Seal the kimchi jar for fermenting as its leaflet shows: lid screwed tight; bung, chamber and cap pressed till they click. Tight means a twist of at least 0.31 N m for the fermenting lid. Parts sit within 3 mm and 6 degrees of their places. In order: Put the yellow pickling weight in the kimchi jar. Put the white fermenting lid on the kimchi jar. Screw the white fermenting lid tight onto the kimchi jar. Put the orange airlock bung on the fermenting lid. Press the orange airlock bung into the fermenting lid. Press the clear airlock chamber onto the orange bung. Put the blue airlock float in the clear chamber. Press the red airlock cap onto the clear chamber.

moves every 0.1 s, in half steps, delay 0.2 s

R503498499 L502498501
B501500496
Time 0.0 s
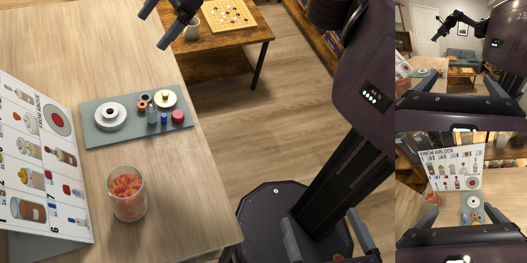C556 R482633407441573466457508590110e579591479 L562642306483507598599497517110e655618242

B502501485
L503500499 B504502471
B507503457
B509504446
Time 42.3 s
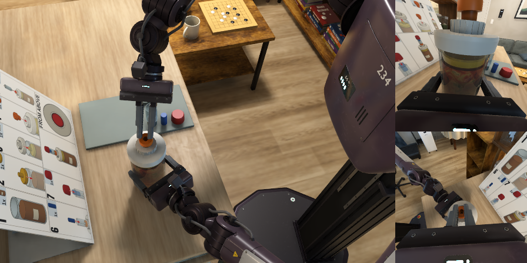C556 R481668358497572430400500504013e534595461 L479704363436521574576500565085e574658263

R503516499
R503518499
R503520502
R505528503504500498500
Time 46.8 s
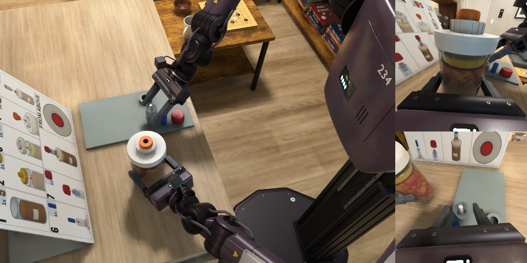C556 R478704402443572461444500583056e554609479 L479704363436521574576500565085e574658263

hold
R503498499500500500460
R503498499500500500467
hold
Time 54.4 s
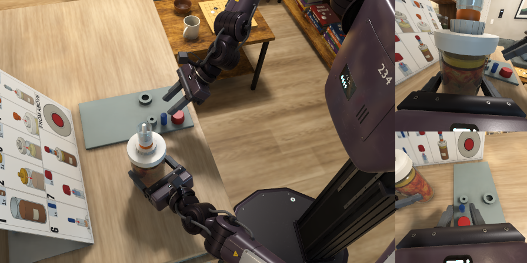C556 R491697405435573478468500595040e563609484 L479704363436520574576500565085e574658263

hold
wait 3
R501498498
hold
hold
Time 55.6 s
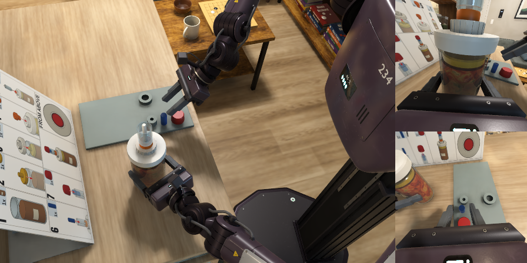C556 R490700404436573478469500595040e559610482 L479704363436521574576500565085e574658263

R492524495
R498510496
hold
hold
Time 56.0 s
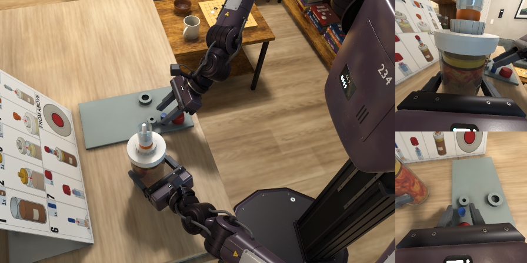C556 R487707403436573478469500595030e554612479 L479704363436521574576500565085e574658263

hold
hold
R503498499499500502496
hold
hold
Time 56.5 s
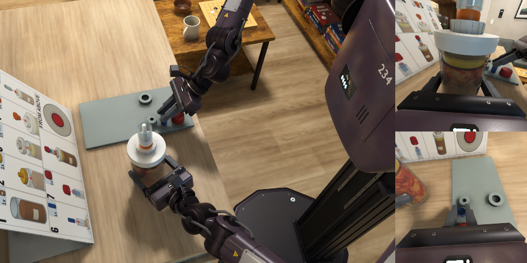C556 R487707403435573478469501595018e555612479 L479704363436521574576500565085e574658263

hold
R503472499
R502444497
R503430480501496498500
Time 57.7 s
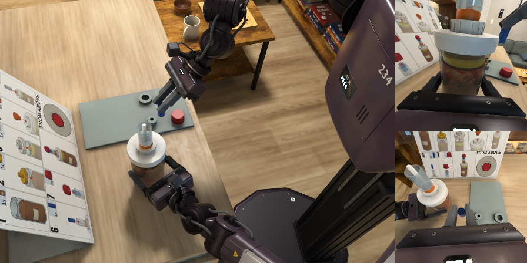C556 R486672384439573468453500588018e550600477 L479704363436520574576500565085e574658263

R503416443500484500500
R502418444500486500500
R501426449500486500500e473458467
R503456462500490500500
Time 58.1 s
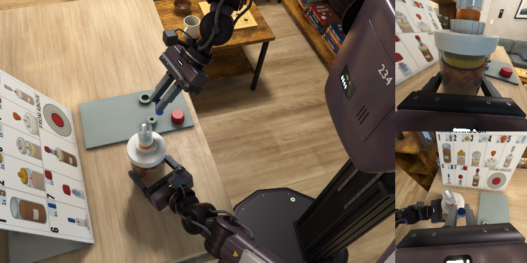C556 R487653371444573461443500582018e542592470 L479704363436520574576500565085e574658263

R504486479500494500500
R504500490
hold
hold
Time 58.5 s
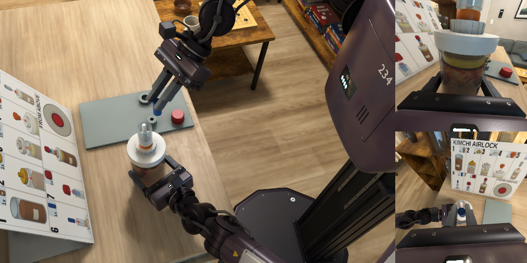C556 R487645364447573458438500579018e539588466 L479704363436521574576500565085e574658263

hold
hold
hold
R503498502
hold
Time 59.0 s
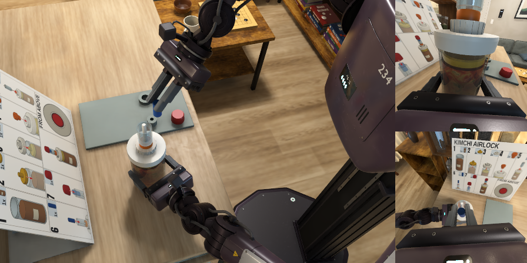C556 R487646364447573458438500579018e539588466 L479704363436521574576500565085e574658263

hold
hold
R490500489
R478502479
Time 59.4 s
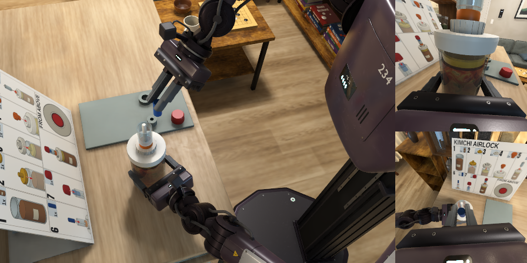C556 R487646364447573458438500579018e540588466 L479704363436520574576500565085e574658263

R471504475
R474504477
R486506484499500502500
R497510493
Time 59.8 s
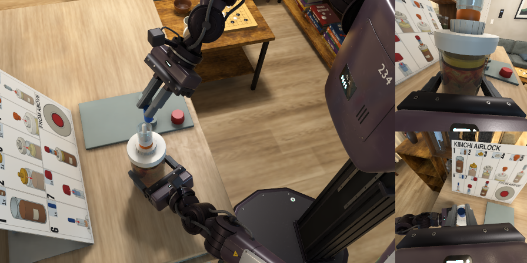C556 R481647359447574458438500579018e535588461 L479704363436520574576500565085e574658263

R501512498
R502516501
R502522501
R503528499
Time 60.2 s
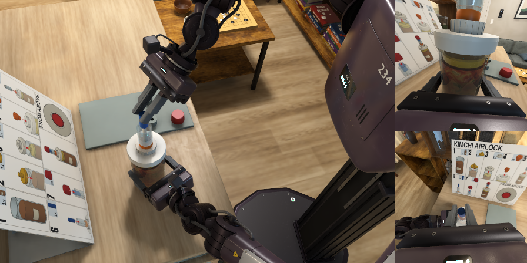C556 R480650359446573458438500579018e534590460 L479704363436520574576500565085e574658263

R503530499
R503530499
R502520501
R504510500
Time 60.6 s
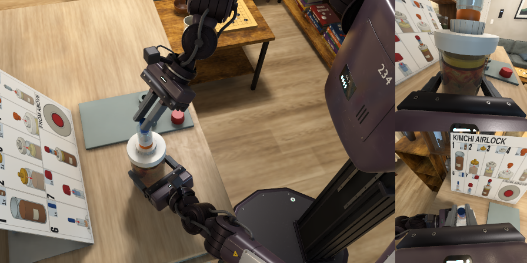C556 R480657359446573458438500579018e533593460 L479704363436521574576500565085e574658263

hold
hold
R503502499501500498500
hold
R503498499500500500500
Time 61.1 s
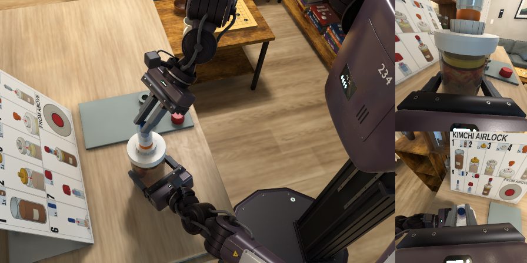C556 R480658359446573457438500579018e533594460 L479704363436521574576500565085e574658263

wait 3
R503498499500500500514
hold
hold
R502498501
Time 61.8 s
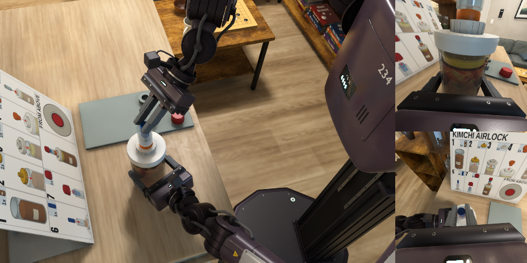C556 R480658358446573458438501579018e533594460 L479704363436521574576500565085e574658263

hold
hold
hold
R508486505
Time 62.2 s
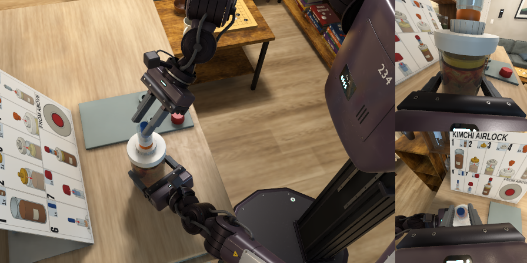C556 R480658359446573458438501579032e533594460 L479704363436521574576500565085e574658263

R515472510500500500530
R522468518
R525476528500502500500
R526502545500506500500
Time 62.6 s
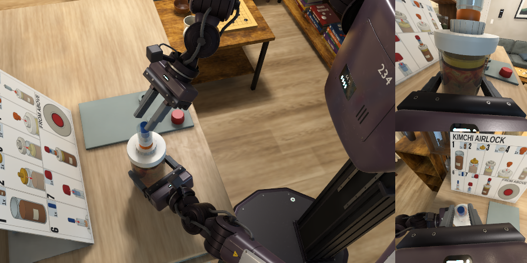C556 R482653361447573457438501579032e536592463 L479704363436521574576500565085e574658263

R528532560500510500500
R529554567502512501500
R528566565500512500500
R527570562500514500500
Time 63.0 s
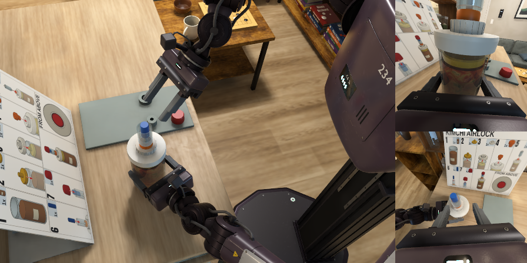C556 R488659373444573462444500583062e544596472 L479704363436521574576500565085e574658263

R526572561500518500500
R526572561500518500500e545522530
R527574559500516500500
R525574558500516500500
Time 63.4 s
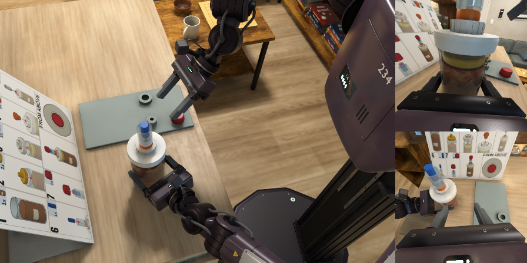C556 R493676387440573469455501589062e556603480 L479704363436521574576500565085e574658263

R525574558500514500500
R525572558501514503500
R525572558501514503500
R521560549500512500500
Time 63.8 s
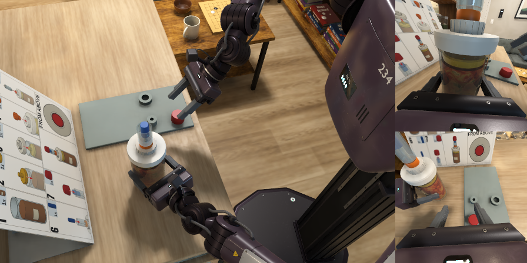C556 R498692400436573476465500594062e566608485 L479704363436521574576500565085e574658263

R516544536500510500500
R508524517
R504506505
hold
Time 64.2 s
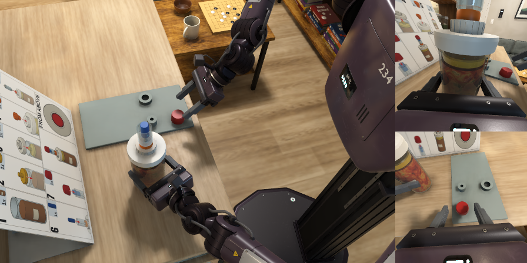C556 R502703409435573481472500596062e569610486 L479704363436521574576500565085e574658263

hold
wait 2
R502498497
hold
R502498497
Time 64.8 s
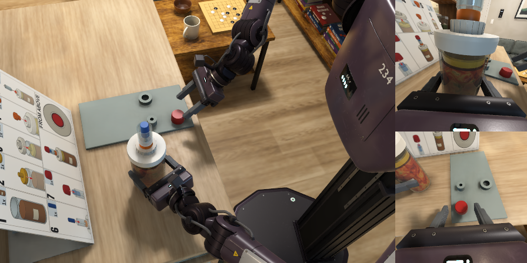C556 R502703409435573481472500596062e569610486 L479704363436521574576500565085e574658263

hold
hold
R493518496
R484538492
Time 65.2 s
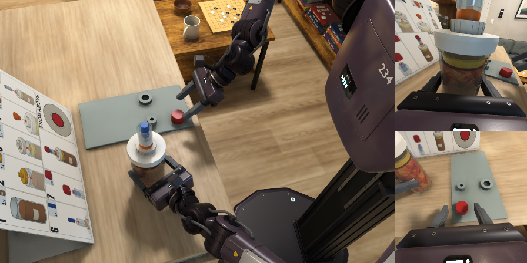C556 R502703408435573481472500596062e569610486 L479704363436521574576500565085e574658263

R481542493
R484536495499500502460
R490522496499500502460
R499510497500500500460
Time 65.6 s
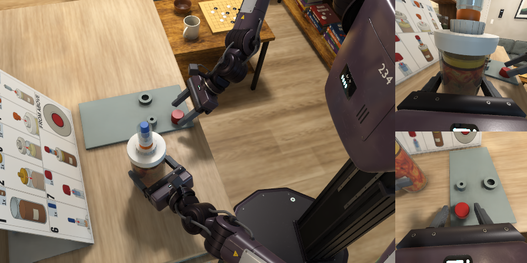C556 R497711407434573480472500596062e561614482 L479704363436521574576500565085e574658263

hold
R503498499500500500460
R503498499500500500460
R503498499500500500490
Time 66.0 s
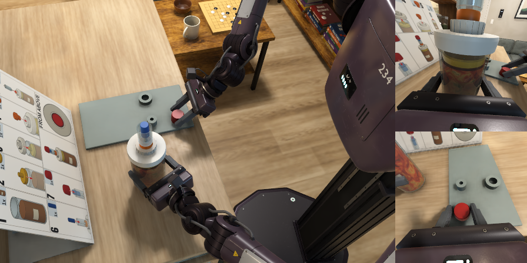C556 R497713407434573480472500596039e560615481 L479704363436521574576500565085e574658263

R503498499500500500490
R501498498500500500490
hold
hold
hold
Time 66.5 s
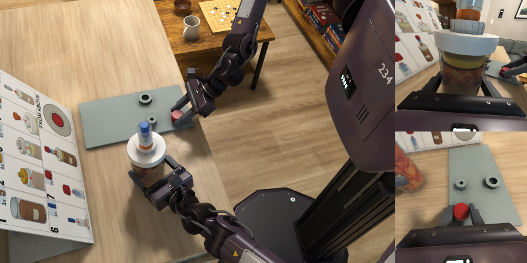C556 R497713407435573480472501596038e559615481 L479704363436521574576500565085e574658263

R503472499
R503444495
R500428481500494500500
R494422464502490501500
R493418451500486500500
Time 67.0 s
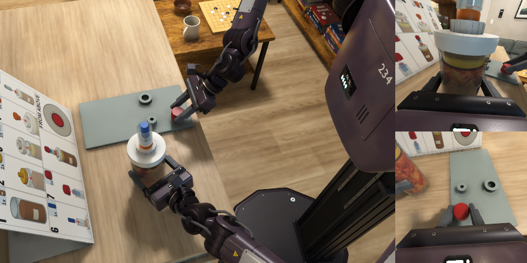C556 R497705406435573480471501596038e564611484 L479704363436521574576500565085e574658263

R492416441500484500500
R493414439500484500500
R492414441500484500500
R492416441501482498500
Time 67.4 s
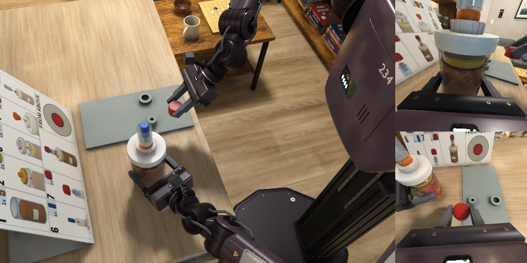C556 R495687394437573473461500592038e561608483 L479704363436521574576500565085e574658263

R492416441501482498500
R492416441500484500500e446466469
R494416442500484500500e448462465
R493418444500484500500e453458461
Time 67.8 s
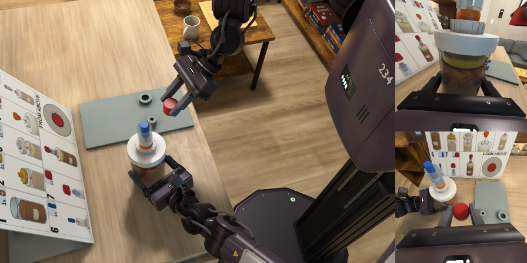C556 R492668381441573465449501586038e550602477 L479704363436521574576500565085e574658263

R493426446500486500500e459464463
R498454461500490500500
R499486478500494500500
R501500491499496502500
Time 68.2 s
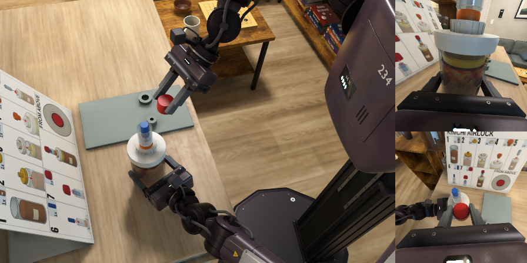C556 R490651369446573458440501580038e542594470 L479704363436521574576500565085e574658263

hold
hold
hold
hold
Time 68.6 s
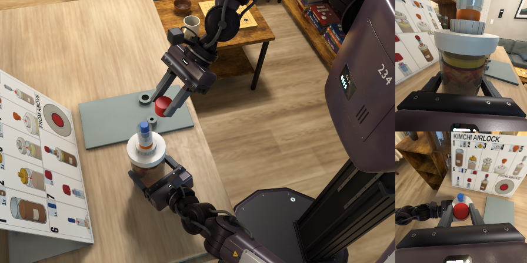C556 R490651367446573457438501578038e542595470 L479704363436520574576500565085e574658263

hold
R489500491
R477500481
R471498475
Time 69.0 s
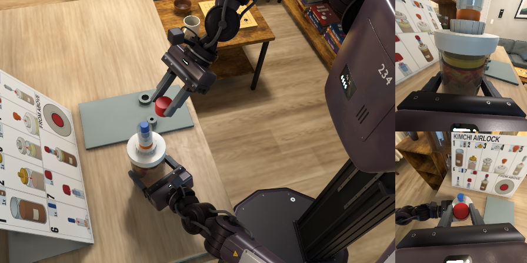C556 R489651366446573457438501578038e541595469 L479704363436521574576500565085e574658263

R474498474
R475500475
R476502478
R482504487
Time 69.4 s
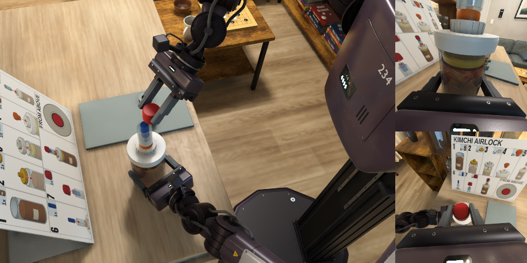C556 R482651361447573457438501578038e536594463 L479704363436521574576500565085e574658263

R494508494
R501512498
R502516501
R503520502
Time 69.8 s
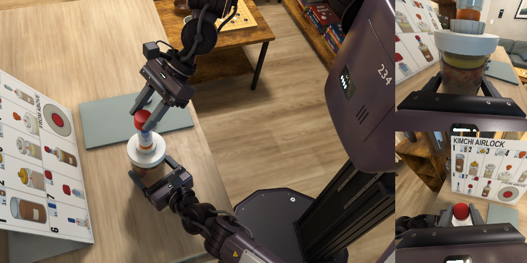C556 R479653359446573457438501578038e534595461 L479704363436520574576500565085e574658263

R504522500
R503520499501500498500
R503520499
R504522500504500498500e494502491
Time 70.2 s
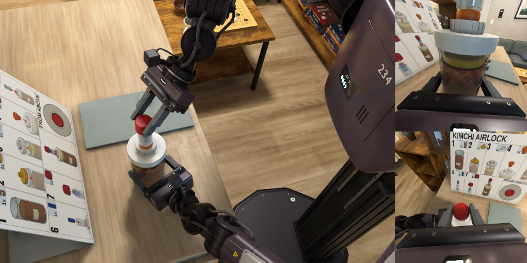C556 R479658359447573457438501578038e533598461 L479704363436520574576500565085e574658263

R504530500506500494500e491502488
R504534500505500492500e490504486
R504540500
hold
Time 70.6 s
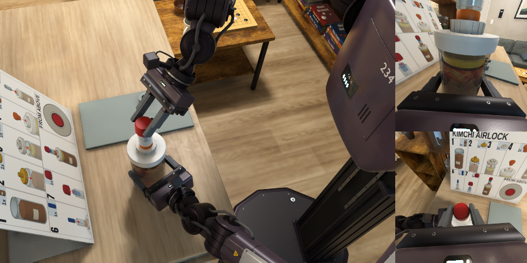C556 R479658359447573458438501579038e533597460 L479704363436520574576500565085e573658263

R505542503
hold
hold
R503526502505500496500
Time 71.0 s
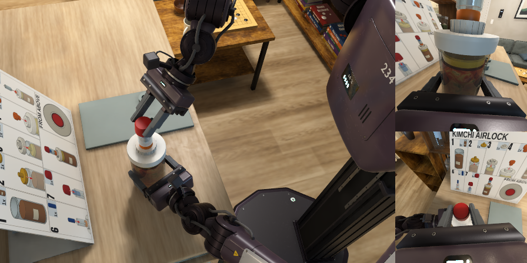C556 R479658359446573457438501579038e533597460 L479704363436521574576500565085e573658263

R503514502504500498500
R503506502501500498500
R503500502500500500516 L503498499500500500525
hold
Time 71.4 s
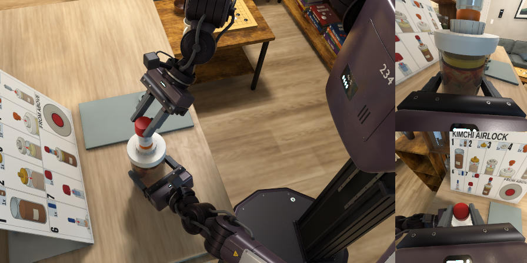C556 R479658359446573457438501579038e533597461 L479704363436521574576500565085e574658263

hold
R504498500
hold
L503500499
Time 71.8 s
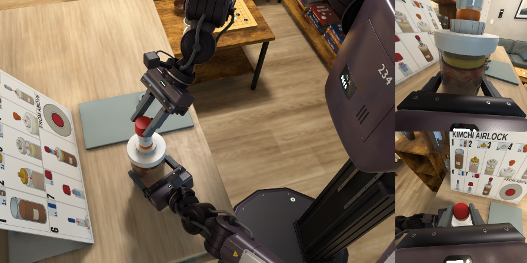C556 R479658359446573457438501579051e534597461 L479704363436520574576500565097e574658263

R501498498
hold
R504494500 L504498498
R512476507 L517494485
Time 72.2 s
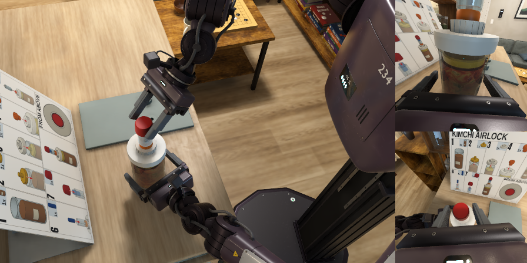C556 R479658359446573458438501579054e533597461 L479704363436521574576500565110e574658263

R524456515500500500530 L529490469
R538446522 L539488456
R548444525 L544484452
R551448525 L545480450
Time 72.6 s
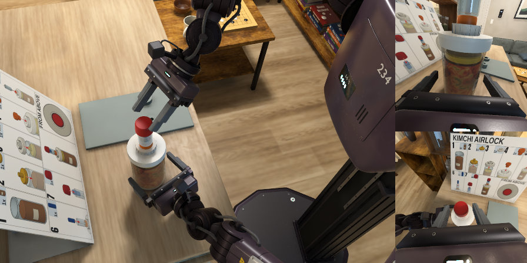C556 R484650362447573457438501579060e537594464 L485703357436521574576500565110e578655257

R547456522 L542476451
R529476514 L534472460
R510492504 L526474469
L513484482
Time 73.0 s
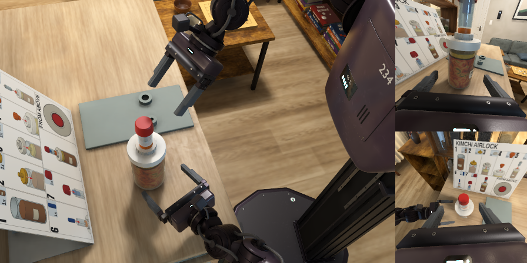C556 R493641366446573457438501579084e542591469 L494698346436521574576500565110e586649247

hold
L502498501
hold
hold
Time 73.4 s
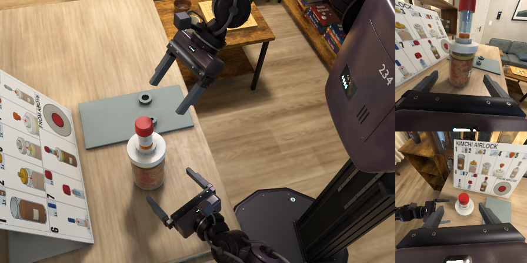C556 R493641366447573458438501579084e542591469 L495696344436521574576500565110e588647245

hold
hold
R503500502
hold
hold
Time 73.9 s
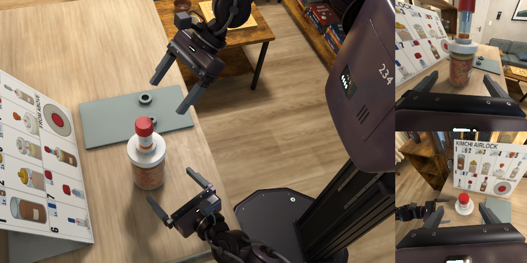C556 R493641367447573458438501579084e542591469 L495696344436521574576500565110e588647245

hold
R503498499
hold
hold
